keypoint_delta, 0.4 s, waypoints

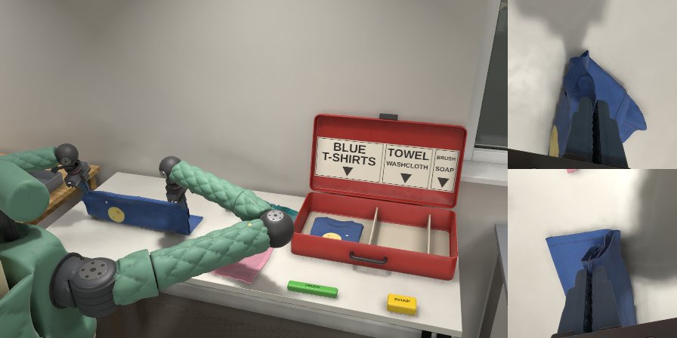R -303 1001 1711, 10 95 31, -30 32 -90, 3. L -732 1001 1855, 11 94 32, 30 -33 89, 3. Base. Camera 1146, -1 44 90, 100 3 0

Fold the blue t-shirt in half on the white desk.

R485543457502498503505497511 L485544457501497503504495512
